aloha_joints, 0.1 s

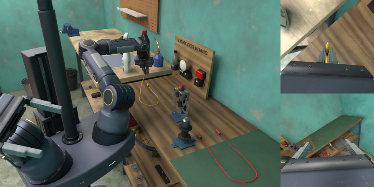R joints -18 -46 -16 131 29 47 131, 284 -174 355, 66 69 -29, 64 -72 -26, 110. L joints -2 -66 -70 95 -83 70 41, -209 636 95, -15 35 -93, 91 41 0, 11. Torso joints 494. Base. Camera 711 -287 664, -63 60 -49, 69 73 0
[-0.028, -1.160, -1.216, 1.657, -1.449, 1.214, 0.716, 0.10, -0.312, -0.807, -0.276, 2.292, 0.512, 0.819, 2.286, 1.00, 0.494, 0.000, 0.000, 0.000]

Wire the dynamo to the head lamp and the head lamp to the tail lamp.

[-0.129, -1.178, -1.194, 1.527, -1.407, 1.234, 0.419, 0.00, -0.310, -0.805, -0.273, 2.289, 0.512, 0.820, 2.290, 1.00, 0.492, 0.000, 0.000, 0.000]
